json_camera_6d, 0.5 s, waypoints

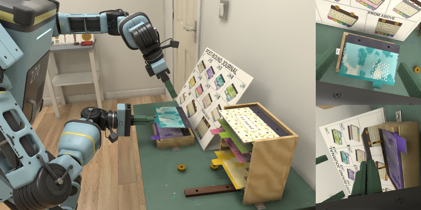R -27 56 865, 98 2 18, -10 89 45, 1. L 45 -64 871, 43 77 47, 15 45 -88, 110. Base. Camera 543, -3 -89 -46
{"right": {"position": [-0.027, 0.056, 0.865], "rotation": [0.149, 0.458, -0.876, -0.099, 0.889, 0.447], "gripper": 0.001}, "left": {"position": [0.045, -0.064, 0.871], "rotation": [0.890, -0.450, -0.077, 0.153, 0.451, -0.879], "gripper": 0.110}, "base": [0.000, 0.000, 0.000]}

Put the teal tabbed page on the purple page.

{"right": {"position": [-0.029, 0.055, 0.876], "rotation": [0.158, 0.460, -0.874, -0.101, 0.888, 0.449], "gripper": 0.000}, "left": {"position": [0.044, -0.064, 0.870], "rotation": [0.889, -0.451, -0.077, 0.152, 0.451, -0.880], "gripper": 0.110}, "base": [0.000, 0.000, 0.000]}
